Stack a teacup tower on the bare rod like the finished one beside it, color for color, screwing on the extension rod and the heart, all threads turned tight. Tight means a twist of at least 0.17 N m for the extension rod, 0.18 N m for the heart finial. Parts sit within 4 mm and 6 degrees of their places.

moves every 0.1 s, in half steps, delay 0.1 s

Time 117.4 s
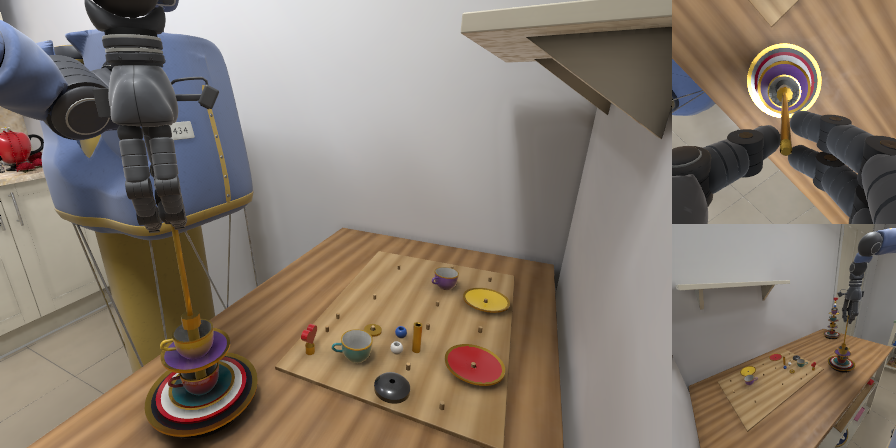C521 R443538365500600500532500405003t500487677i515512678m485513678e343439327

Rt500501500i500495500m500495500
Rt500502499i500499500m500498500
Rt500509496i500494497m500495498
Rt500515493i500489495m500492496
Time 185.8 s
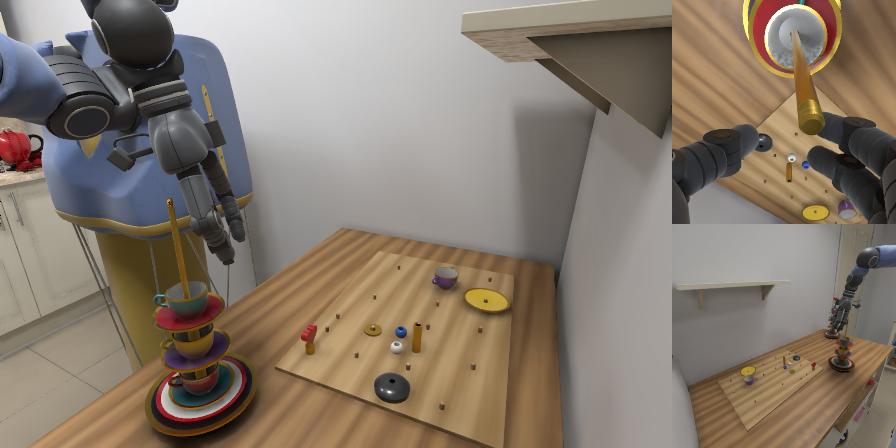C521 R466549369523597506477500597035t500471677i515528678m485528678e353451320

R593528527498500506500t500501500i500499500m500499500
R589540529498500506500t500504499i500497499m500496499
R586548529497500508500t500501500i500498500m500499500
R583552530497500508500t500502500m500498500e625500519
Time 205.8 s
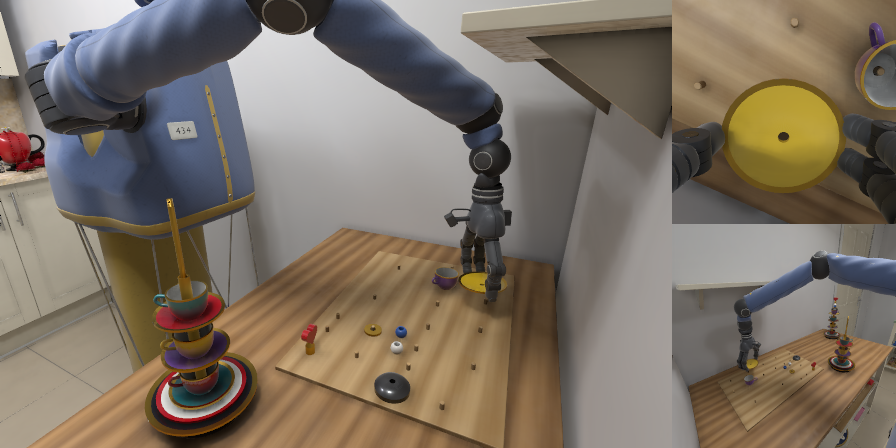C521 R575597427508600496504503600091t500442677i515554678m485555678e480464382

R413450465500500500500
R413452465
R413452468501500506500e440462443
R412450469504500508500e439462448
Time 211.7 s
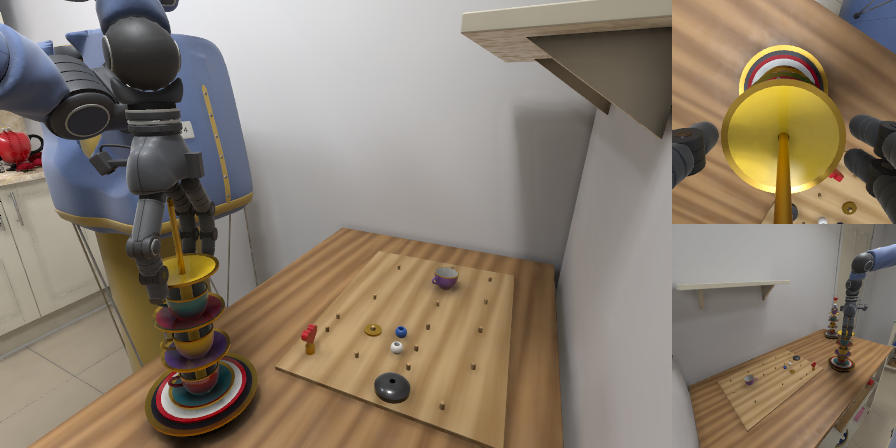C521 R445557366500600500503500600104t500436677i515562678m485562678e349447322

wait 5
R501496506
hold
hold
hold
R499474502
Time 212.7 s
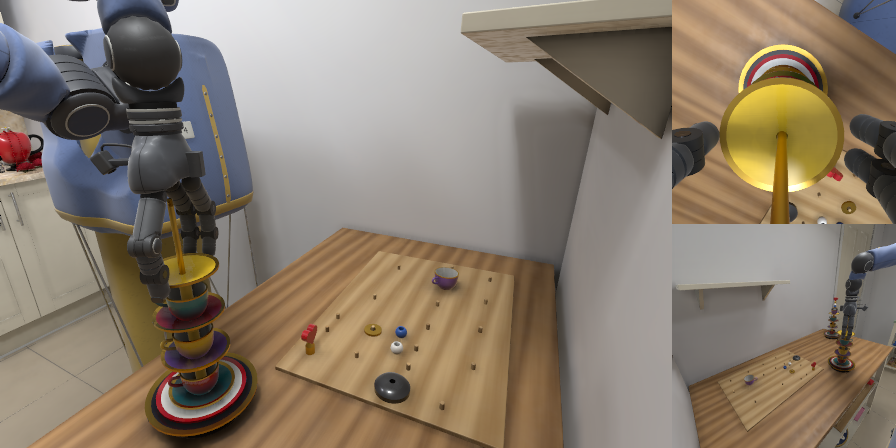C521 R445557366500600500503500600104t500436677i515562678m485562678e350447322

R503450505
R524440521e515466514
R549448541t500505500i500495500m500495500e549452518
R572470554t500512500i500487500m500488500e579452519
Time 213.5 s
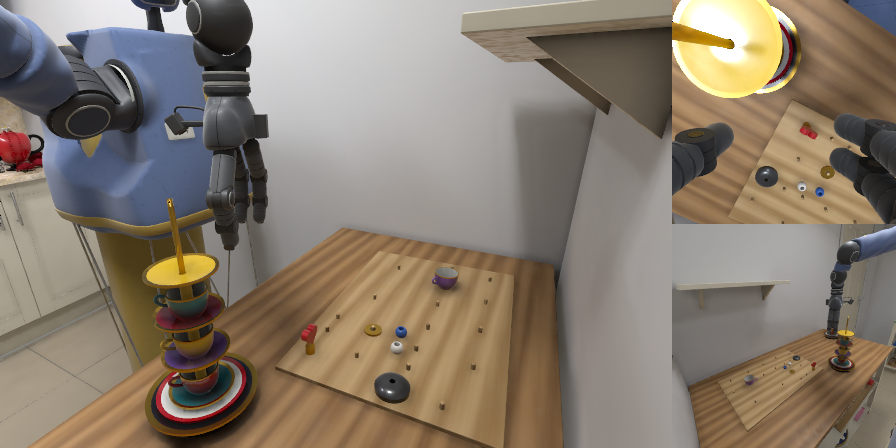C521 R468548382499600500503500600077t500448677i515547678m485548678e378431331

R579532562t500504500e602502516
R580534560t500501500e602506519
R578536559t500504500i500496500m500496500e600510522
R577538557t500502500i500499500m500499500e597518522
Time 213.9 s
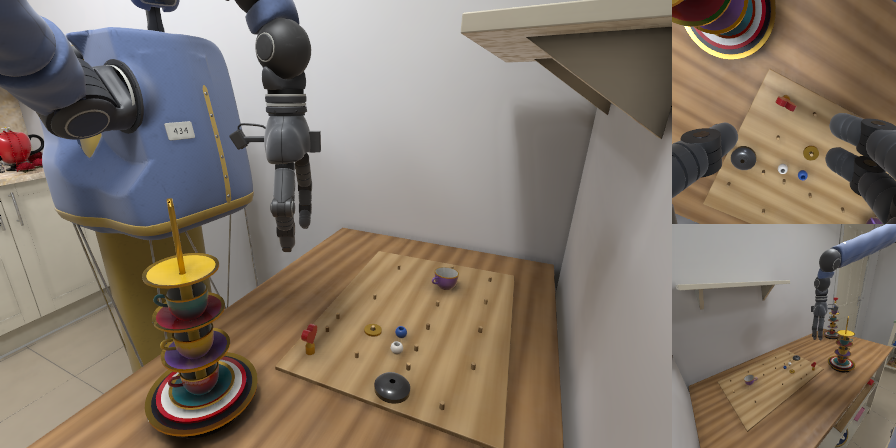C521 R488557396499600500503500600070t500452677i515544678m485545678e403430337

R578540556t500506499i500496500m500496500e596522524
R577542558t500501500i500502500m500501500e596524527
R577542558t500499500i500502500e593528530
R575544556e589532532
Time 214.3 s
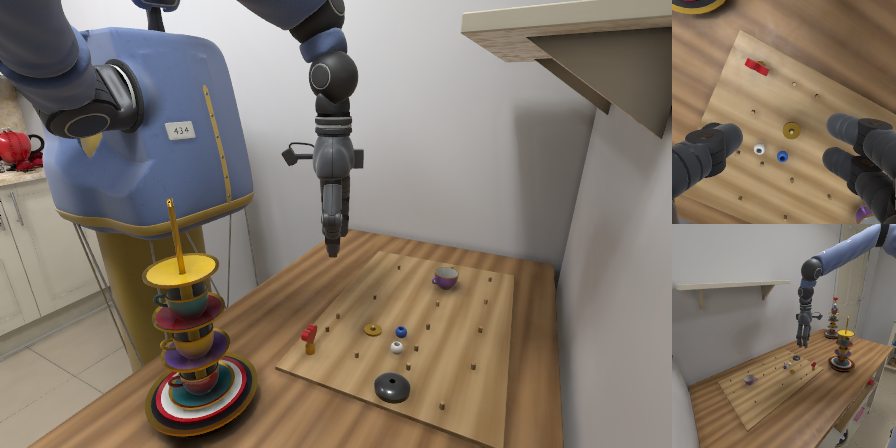C521 R502565407499600500503500600068t500454676i515544678m485544678e426434345

R577544555e587532535
R577542555501500496500e584534538
R575544556499500494500e580534540
R575544556498500493500e578536543
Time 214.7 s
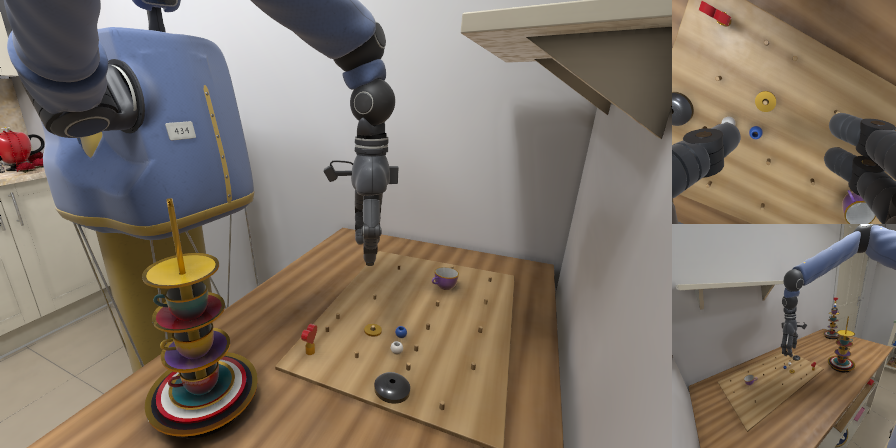C521 R519575418500600500503500600070t500453676i515545678m485545678e445440354

R575544556496500492500e577538545
R578542556497500490500e573540547
R578542556497500490500e570538550
R577542555e569540554
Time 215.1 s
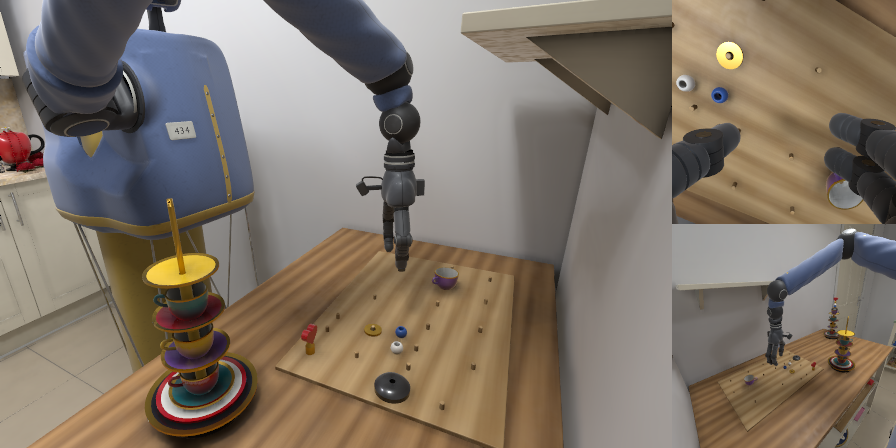C521 R536585430504600498503502600070t500453676i515545678m485545678e462447366

R575540556498500493500e567542557
R578538556e564544560
R578536556500500497500e564546565
R578534553502500501500e559546564
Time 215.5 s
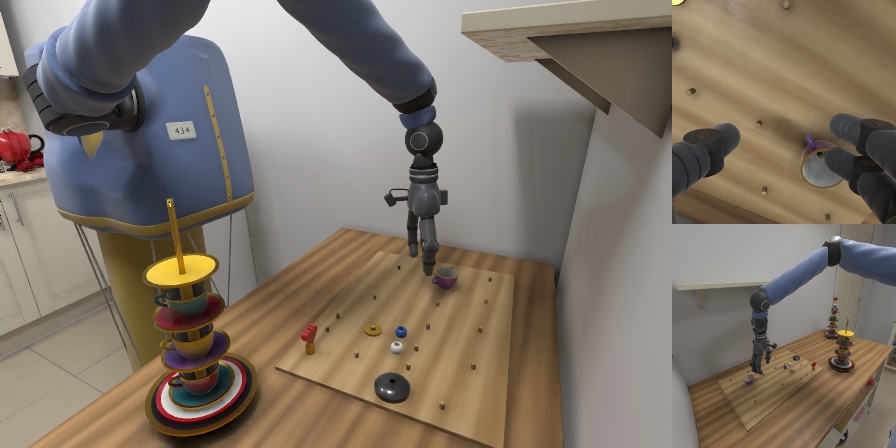C521 R553593442506600497504502600070t500453676i515545678m485545678e476455380

R572530551502500504500e555548563
R558520540503500505500e544540554
R541514529505500507500e532532543
R520504513503500505500
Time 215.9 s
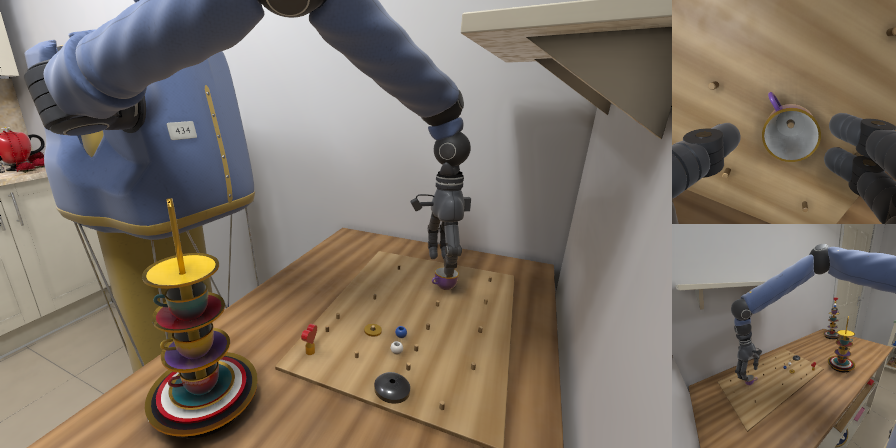C521 R566599451500600500504500600070t500453676i515545678m485545678e486463393

R503500505
hold
hold
hold
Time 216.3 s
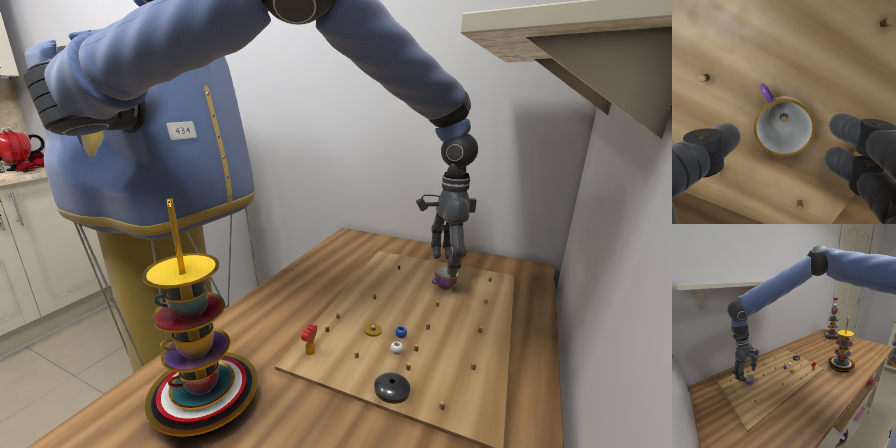C521 R566599452500600501503499600070t500453676i515545678m485545678e486464393

hold
hold
R500500500
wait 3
R500514503
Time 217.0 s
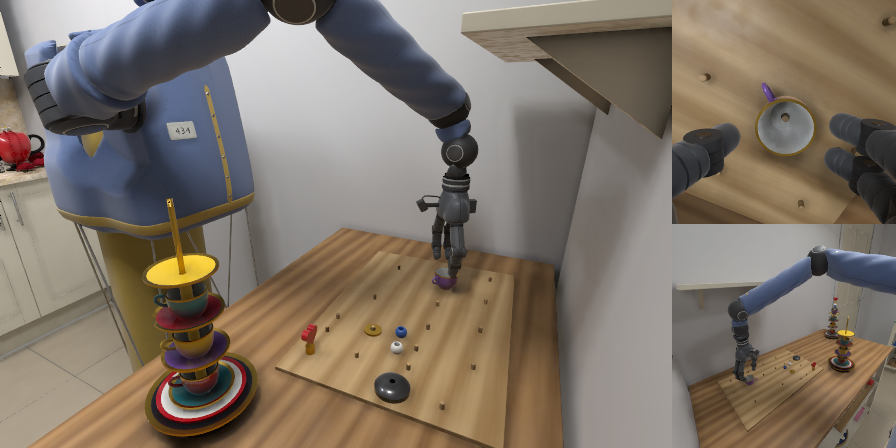C521 R566599451500600501503499600070t500453676i515545678m485545678e486464393

R500532503498502499500
R500534503
R499526502
R498518503
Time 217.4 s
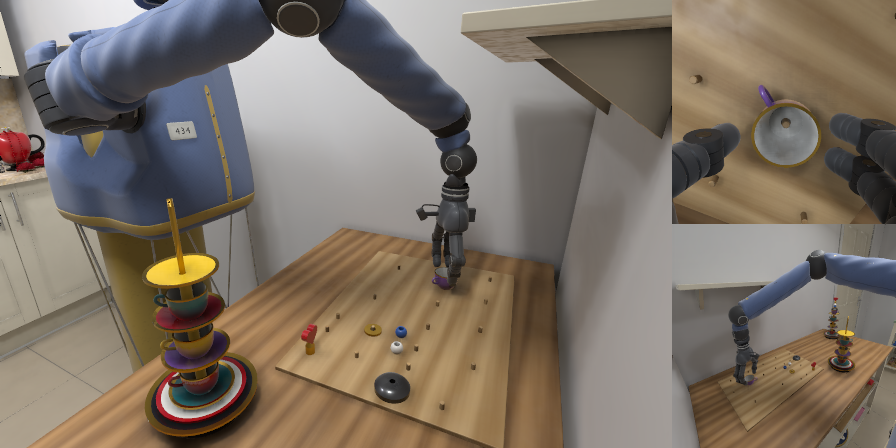C521 R567606451500600500504500600070t500453676i515545678m485545678e488469393

R498512503
hold
R499500502
Rt500504500i500496500m500496500
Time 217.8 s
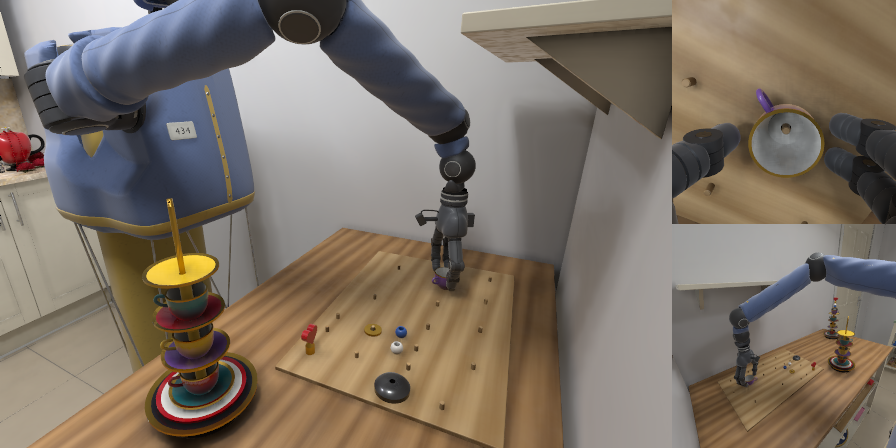C521 R566608451500600500504500600070t500453676i515545678m485545678e488470393

Rt500512500i500488500m500488500
Rt500512500m500488500
Rt500512500i500488500m500488500
Rt500502500i500498500m500498500
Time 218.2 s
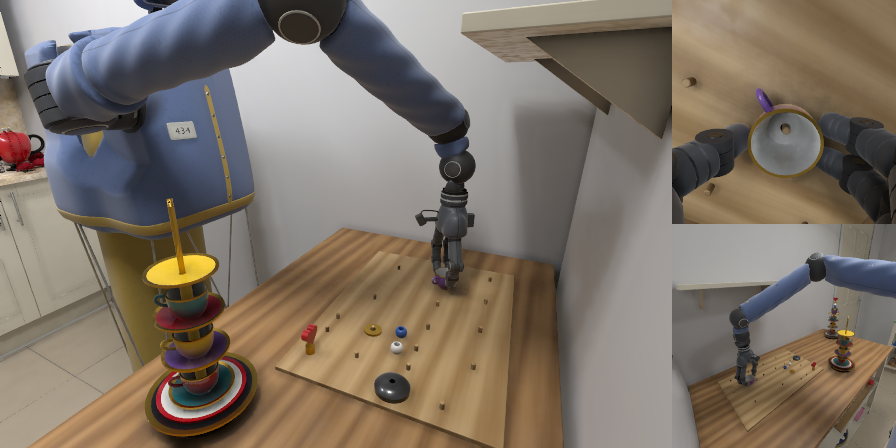C521 R566608451500600500504500600049t500464677i515534678m485535678e488470393

Rt500504498i500498499m500497499
Rt500508497i500496498m500494498
Ri500495499
Rt500509498i500494499m500492498
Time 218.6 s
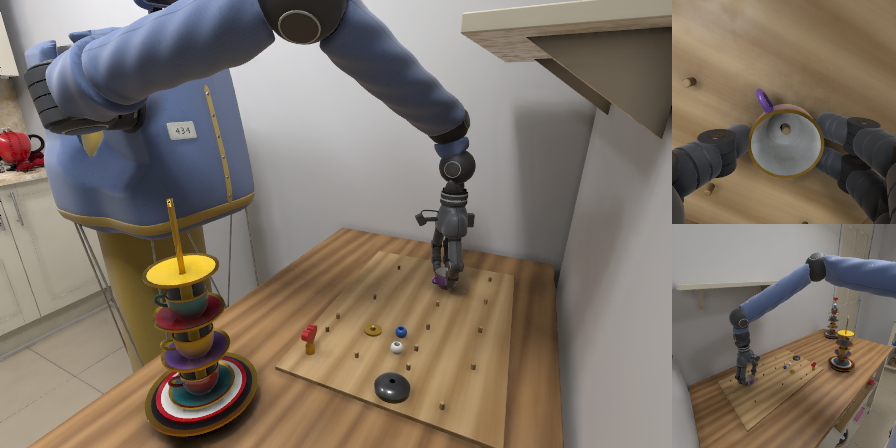C521 R566608451500600500504500600047t500465676i515534677m485535678e488470393

hold
hold
hold
R500486503
R500476503
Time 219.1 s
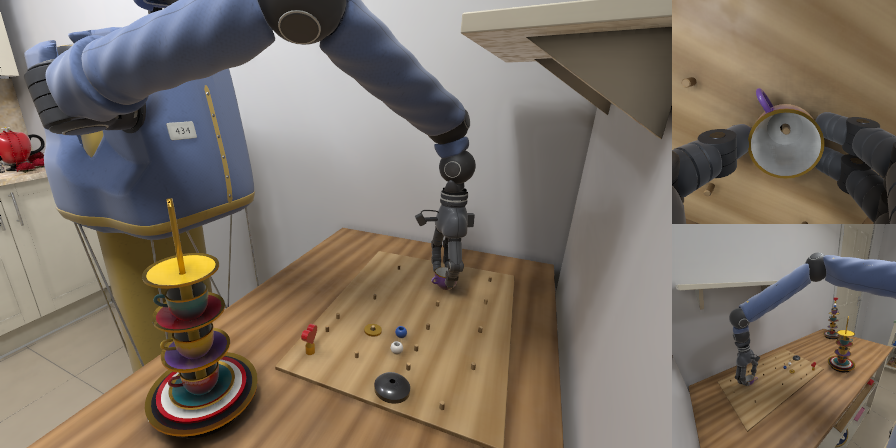C521 R566608451500600500504500600047t500465676i515534678m485535678e488470393

R499472502
R496470502
R494458501e491474498
R485444496e485462493
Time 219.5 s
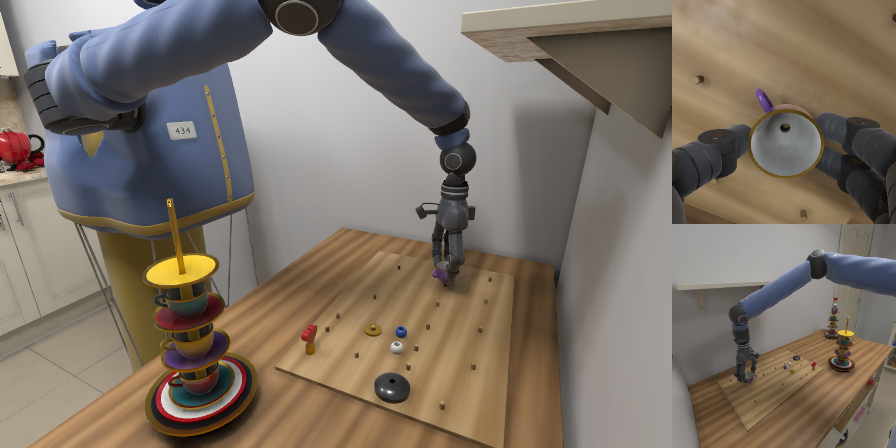C521 R566602451500600500504500600047t500465676i515534678m485535678e486465393

R464430487e469452471
R442424477e456448453
R429426467e447448444
R421430464e442450442
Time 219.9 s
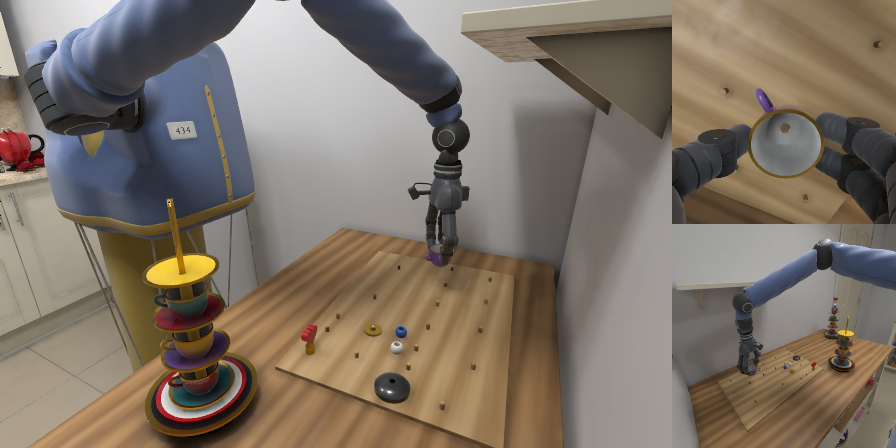C521 R557587447501600500504500600047t500465676i515534678m485535678e477453383

R418434462e437452441
R418438462e434454441
R418438462e433456443
R418438459e429460445
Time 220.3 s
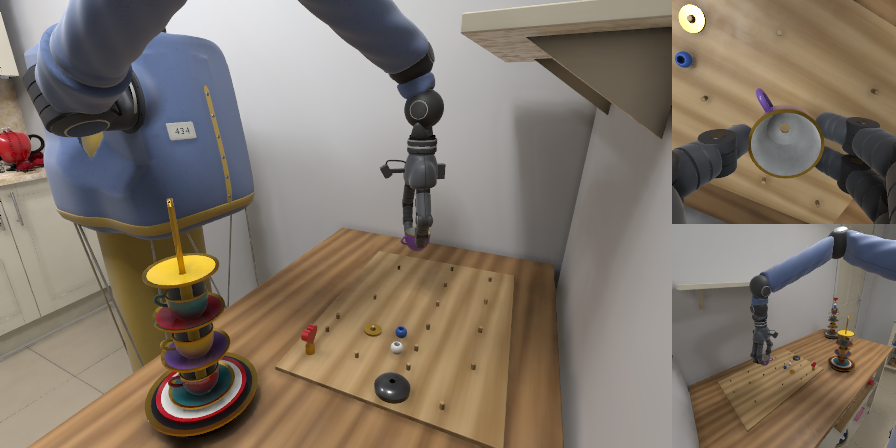C521 R540574439501600500504500600047t500465676i515534678m485535678e462441370

R419440457e425462447
R420440456e421464448
R419438454e418464449
R419440454e414466451
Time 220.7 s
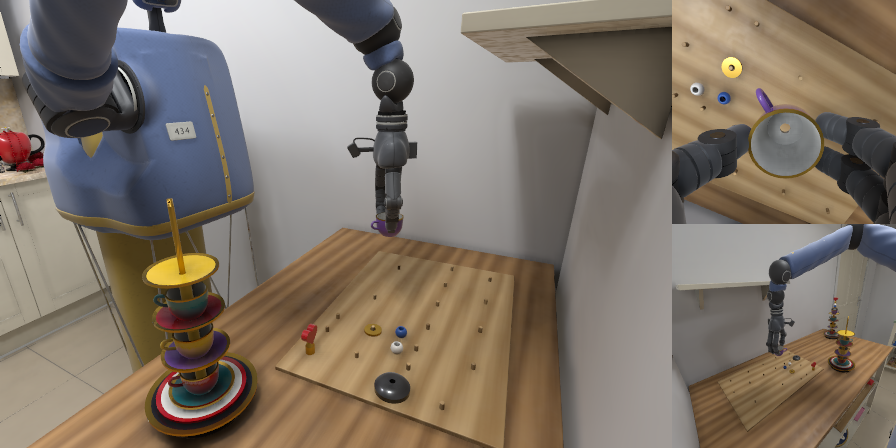C521 R523561428501600500504500600047t500465676i515534678m485535678e444433359

R422440454e412468454
R424440451e408472456
R423440450e404474458
R424442448e401476461
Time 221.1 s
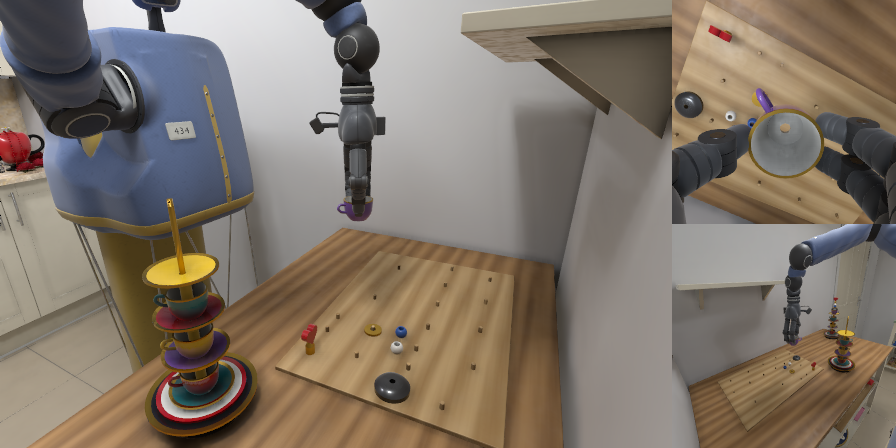C521 R506548417501600500504500600047t500465676i515534678m485535678e423426349

R424442448e398482461
R423442445e397486463
R425444444e395490466
R427446441e394494470
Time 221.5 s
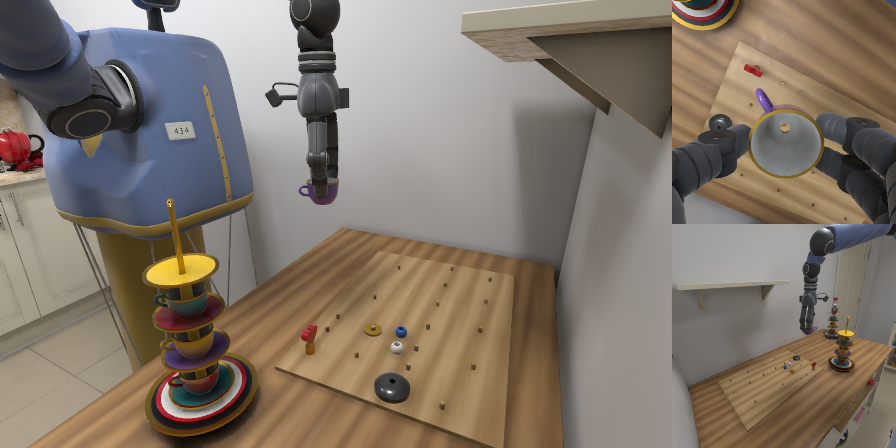C521 R489536405501600500504500600047t500465676i515534678m485535678e400422341

R426450439e393500472
R425450437e393504475
R425456434e394510476
R426460432e396516477
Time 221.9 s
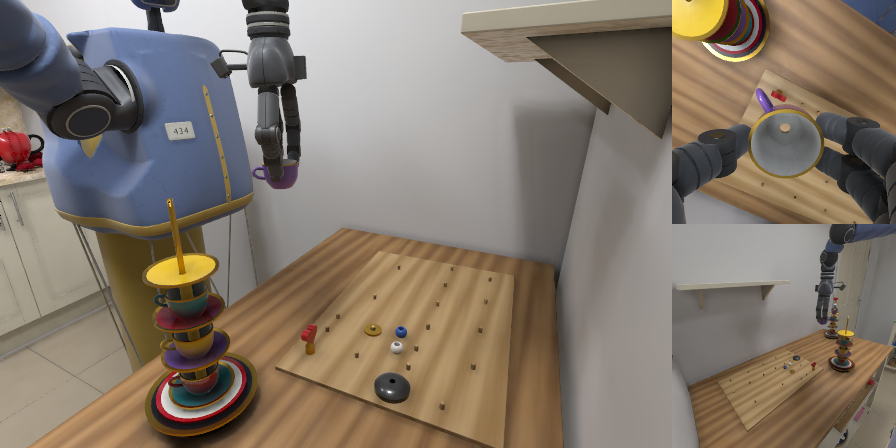C521 R473526391501600500504499600047t500465676i515534678m485535678e376422336

R425466431e398524478
R423474430e399530480
R425484431e404536481
R428492436e409528490
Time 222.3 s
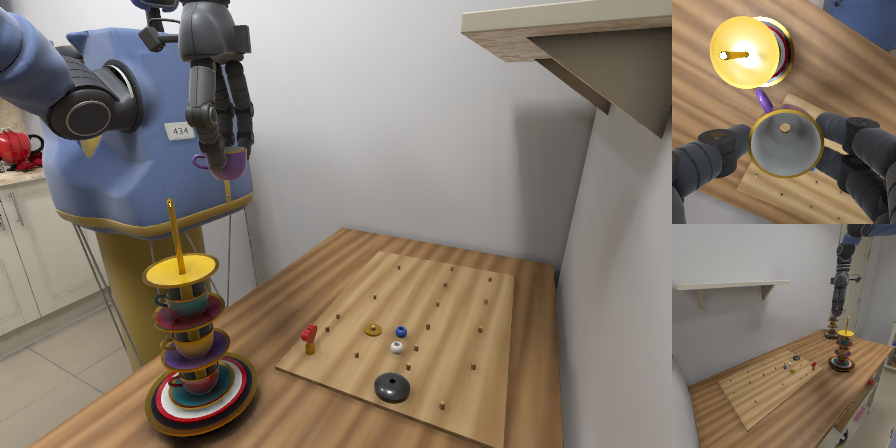C521 R457520376501600501504499600047t500465676i515534678m485535678e354429332

R441500449e424514499
R457502467499498502500e444506504
R478500486e470504502
hold
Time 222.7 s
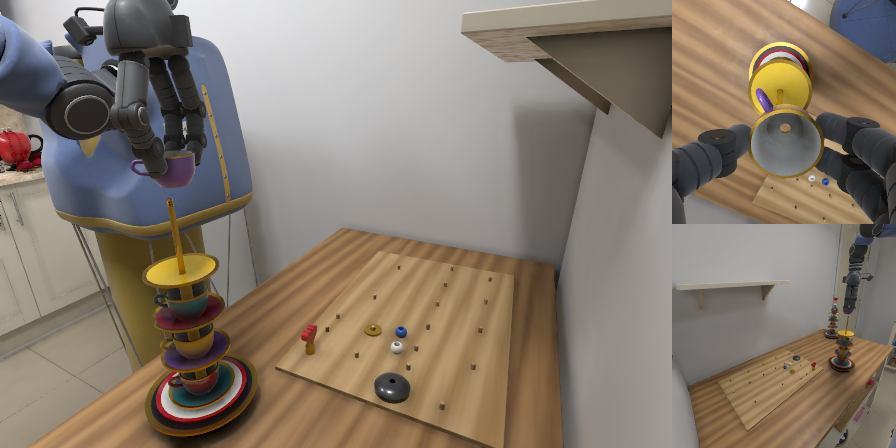C521 R446520366501600501503499600047t500465676i515534678m485535678e341430332

hold
R500506500498502503500
R499514502
R500516503499500502500
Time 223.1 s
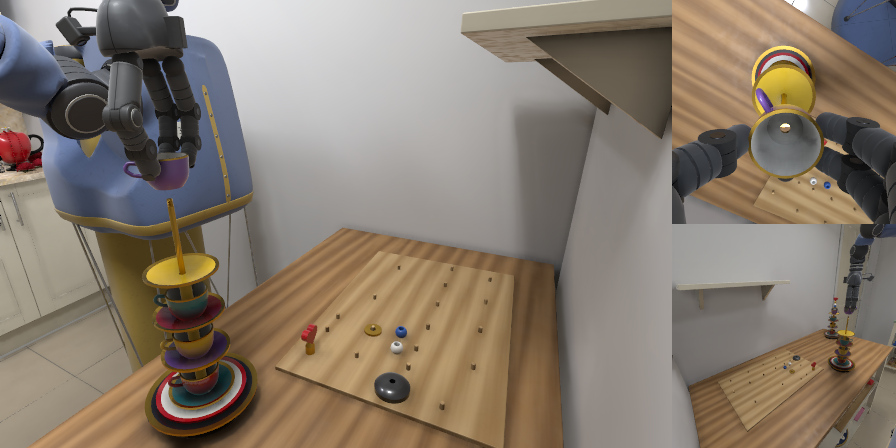C521 R446521365500600500504500600047t500465676i515534678m485535678e343430332

R500512503
R500512503
R499516504
R499532504
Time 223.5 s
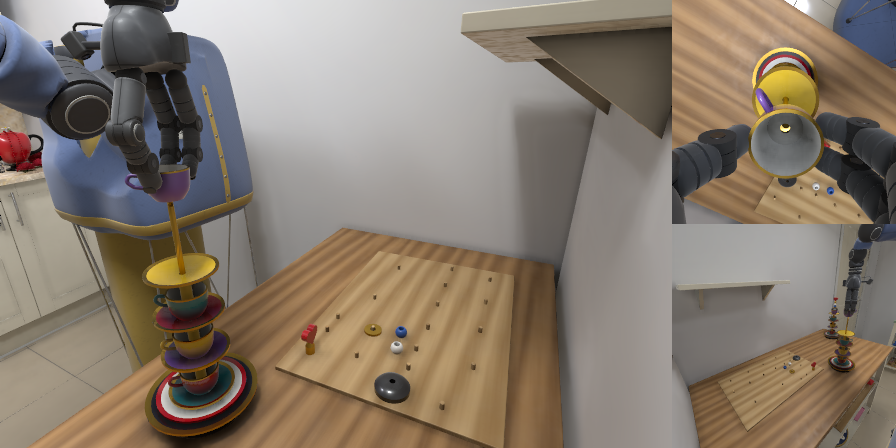C521 R446525365499600500504500600047t500465676i515534677m485535678e344432331

R499552502e501526486
R499572502e505534481
R499584504e508542476
R499576504e508542476
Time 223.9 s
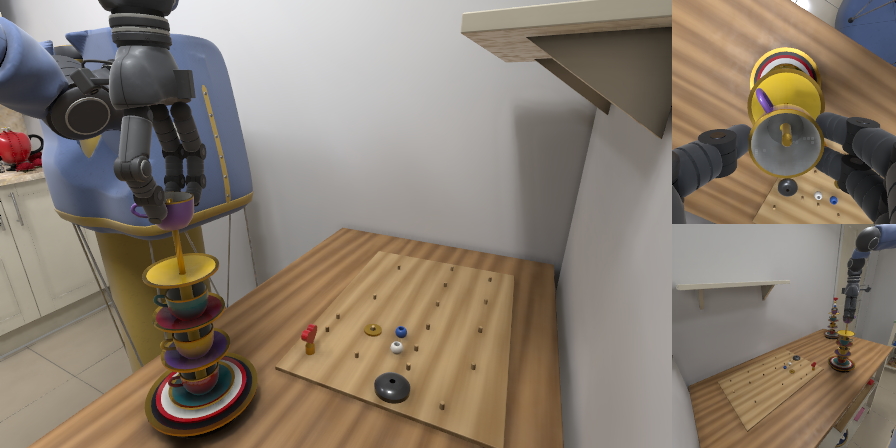C521 R446538365499600500504500600047t500465676i515534677m485535678e347437327

R498558503e505536481
R498536503e500526487
R499522504
hold
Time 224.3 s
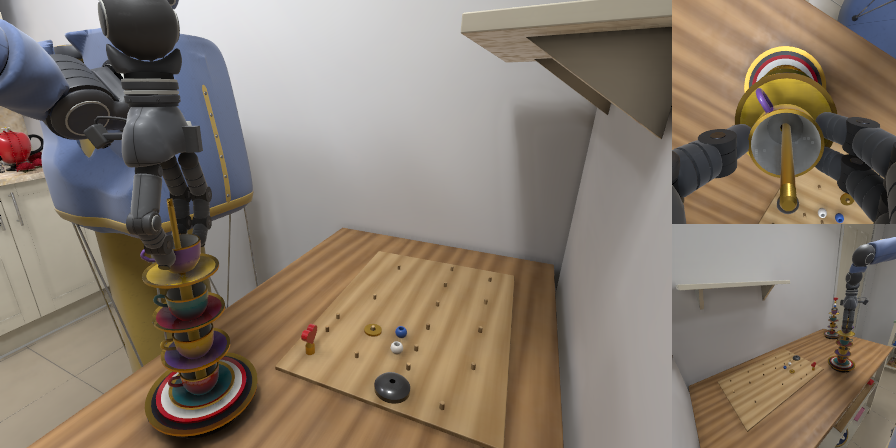C521 R445550365499600500504500600047t500465676i515534678m485535678e349442325

R500500503t500506499i500496499m500494499
Rt500502500i500499500m500498500
Rt500499500i500501500m500501500
Rt500498500i500502500m500502500
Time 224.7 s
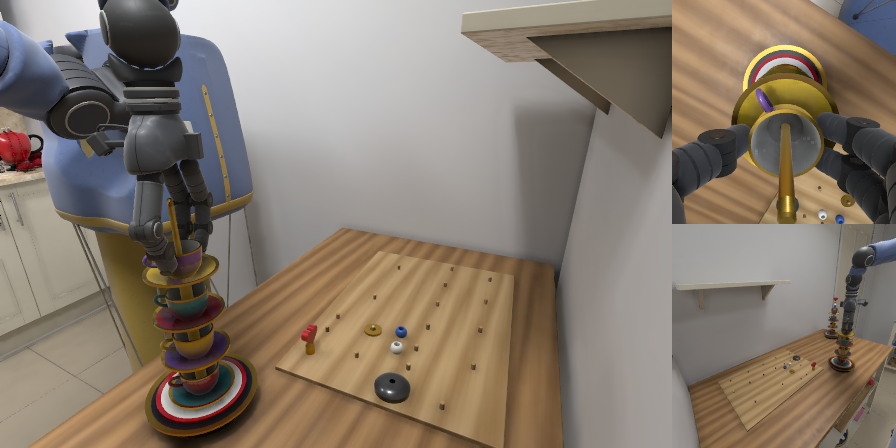C521 R446551365499600500504500600048t500464676i515534678m485535678e349442325

Rt500497500i500504500m500503500
Rt500496500i500505500m500504500
Rt500495500i500505500m500504500
hold
